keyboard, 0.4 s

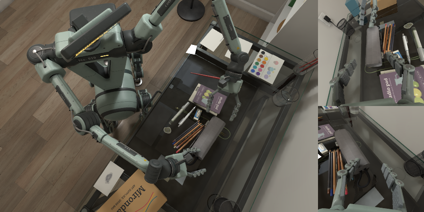R 163 834 32, 75 64 16, 21 0 -98, 70. L 261 808 228, -19 64 -75, -85 28 45, 92. Camera 907, 0 95 31, 100 0 0

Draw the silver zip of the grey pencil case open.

R> x1 L> d8 f10 w2 i2 e6 j5
